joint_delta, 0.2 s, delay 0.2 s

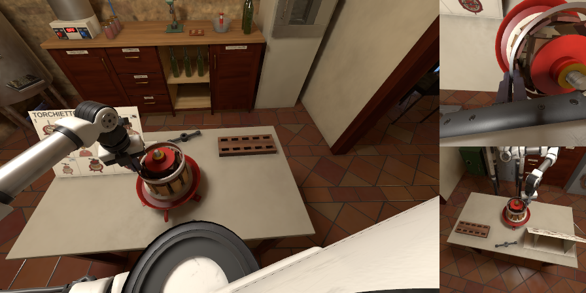R joints -83 99 88 123 81 85 -42, 622 140 209, 2 -2 -100, 4 -100 2, 5. Torso joints 687. Base. Camera 242 -25 693, 60 -21 -77, -33 -95 0

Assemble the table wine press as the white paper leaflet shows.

R517517512511520506473495 B500500500
